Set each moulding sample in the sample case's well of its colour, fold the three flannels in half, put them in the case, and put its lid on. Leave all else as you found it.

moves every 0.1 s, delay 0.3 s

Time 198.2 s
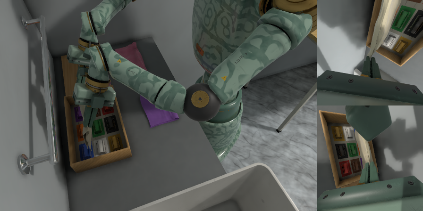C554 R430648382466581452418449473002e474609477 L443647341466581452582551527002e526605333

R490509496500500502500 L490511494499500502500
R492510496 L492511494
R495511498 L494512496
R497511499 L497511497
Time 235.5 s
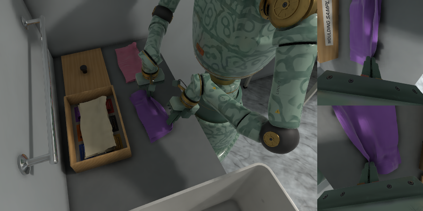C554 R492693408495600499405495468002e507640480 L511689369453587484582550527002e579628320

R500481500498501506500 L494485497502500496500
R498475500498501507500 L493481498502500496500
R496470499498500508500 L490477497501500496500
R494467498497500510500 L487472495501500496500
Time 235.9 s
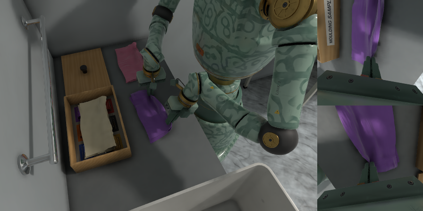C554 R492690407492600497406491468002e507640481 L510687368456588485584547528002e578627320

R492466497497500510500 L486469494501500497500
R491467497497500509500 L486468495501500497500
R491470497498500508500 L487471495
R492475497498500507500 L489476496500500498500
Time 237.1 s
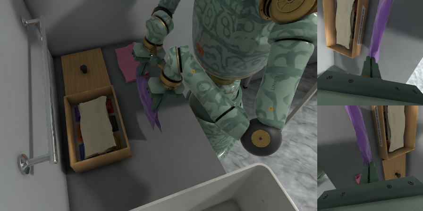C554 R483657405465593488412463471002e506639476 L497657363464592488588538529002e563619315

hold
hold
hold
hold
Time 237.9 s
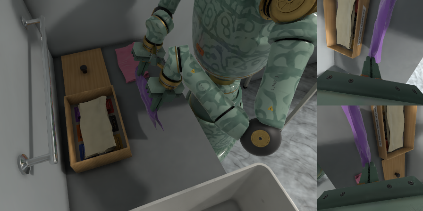C554 R483657405464593488412462471002e506639476 L497657363464592488588538529002e562619315

hold
hold
hold
hold
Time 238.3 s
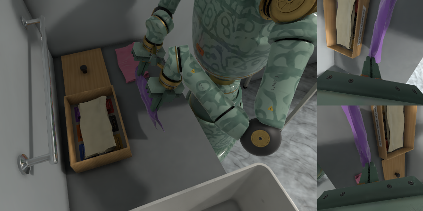C554 R483657405464593488412462471002e506639476 L497657363464592488588538529002e562619315

hold
hold
R487485494500500501500 L487485494
R473472488500500502500 L474472487500500501500
R467473485499500502500 L467472485500500502500
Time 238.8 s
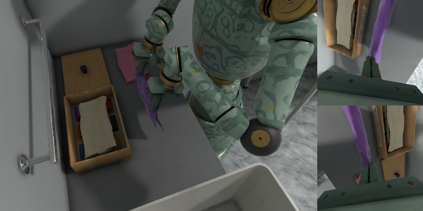C554 R483657405464593488412462471002e506639476 L497657363464592488588538529002e562619315

R466480486499500503500 L466480486499500503500
R465488487499500503500 L465488487499500503500
R464494487499500503500 L464495487499500503500
R462497487498500504500 L463498486499500503500
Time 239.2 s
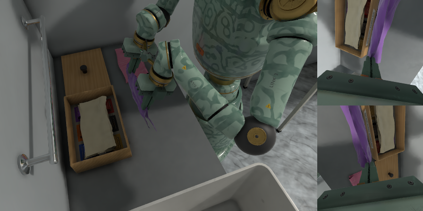C554 R474649400463592488413461471002e502635469 L487648359463592488587539529002e556614314

R461498487498500504500 L462499486499500504500
R462498487498500504500 L462498487499500504500
R463499487498500504500 L463499487499500504500
R462501487498500504500 L463501487498499504500
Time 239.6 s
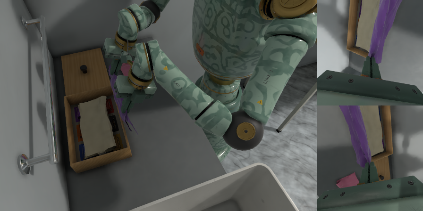C554 R458645394459590487414457471002e491627466 L472645353460591487586542528002e549612317

R462503488498500504500 L463503487498500504500
R463505488499499504500 L464505487499500504500
R465507488499499504500 L465507488499500504500
R469508490498500504500 L469508490498500504500
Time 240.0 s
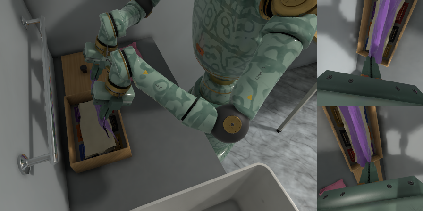C554 R442645389455588485416453472002e484619464 L455645347456588485584547528002e542611321

R474509492 L474509491498500504500
R479509494499500503500 L480508493
R483508495 L485509495499500502500
R487509496 L488510496
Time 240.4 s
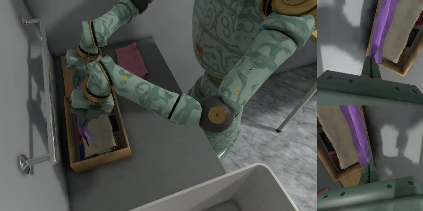C554 R426648383451586484419449473002e481612459 L440648342452586484582551527002e534610327

R489510497499500502500 L490510496500500502500
R492511498 L492511498
R495511499 L495511498
R498506500 L498506499
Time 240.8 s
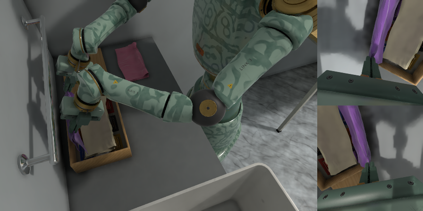C554 R419652381449585484420447473002e481608454 L432652339449585483580553526002e530609331

hold
hold
hold
hold
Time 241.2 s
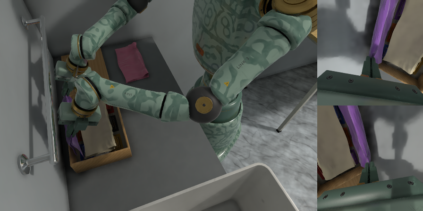C554 R416656380448584483420445474002e481607452 L429656338448584483580554527002e529610333

hold
R501508501 L501507500
R502515501 L502514500
R503515501 L503515501
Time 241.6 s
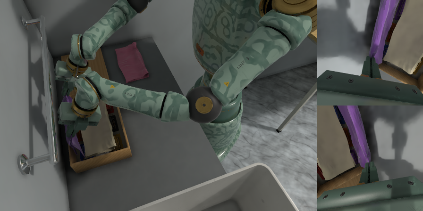C554 R416656380448584483420445474002e481607452 L429656339448584483580554527002e529610333

R504511501 L504511501
R508506503 L508506503
R513502504 L513503504
R517502506 L518502506
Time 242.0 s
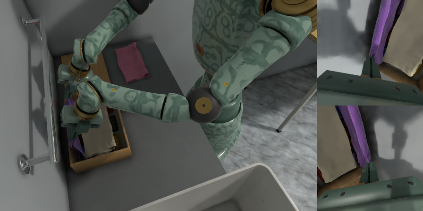C554 R417661380448584483420446474002e482608452 L430661339448584483580554527002e530611334

R519502507 L520502506
R520503507 L520504506
R519505507 L519505506
R517508506e503509511 L518507506
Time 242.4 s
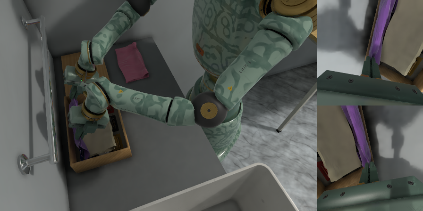C554 R422663382448584483420445474002e483613456 L435663340448584483580554526002e534614332

R517509506 L517509506499500500500
R517511506 L516511505
R515512505 L515512505
R514513505 L514512505
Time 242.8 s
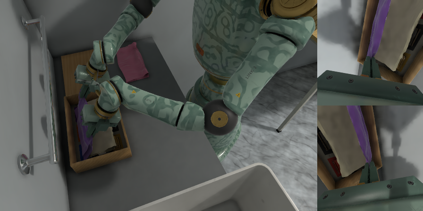C554 R431666385448584483420445474002e486620463 L444666343448584483580554526002e542619328

R514513504 L514513504
R513514504501500499500 L513514504500500499500
R512514504 L512514504
R510512504 L511512503501500499500
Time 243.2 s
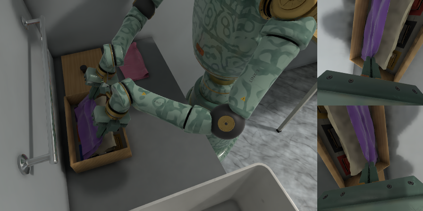C554 R436671387448584483420445474002e488623465 L450671345448584483580555526002e545621327

R509509504500499499500 L509509503
R508506503 L507506502
R505504502500500500500 L506504502
R503502501 L504502501
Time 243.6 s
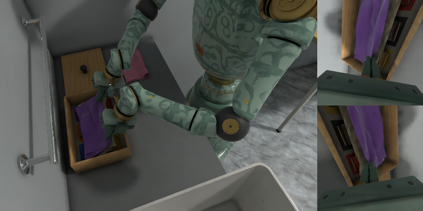C554 R441677388449584484420446474002e490626467 L455677347449585483580553526002e549624327

hold
hold
hold
R496496499 L496496499
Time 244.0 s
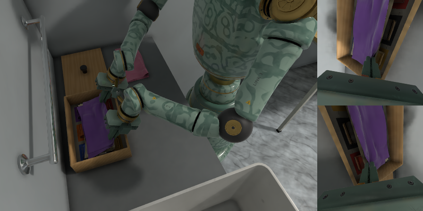C554 R444679389450585483420447473002e491627468 L457679348449585484580553527002e551625327

R492492497500500499500 L491492497500500499500
R489489496 L488488496
R487486496 L488486496500499499500
R484481496501500499500 L485481495500500499500
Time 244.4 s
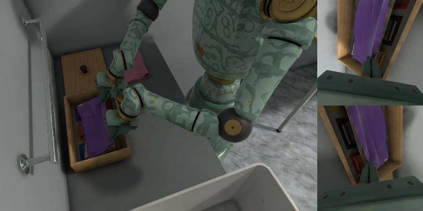C554 R443678389450585483419447473002e491627468 L456678347450585484581553527002e551624327

R481476495 L482478494
R480472493 L479472493500500499500
R480468494500501499500 L480468494
R487466496 L488465496500500499500
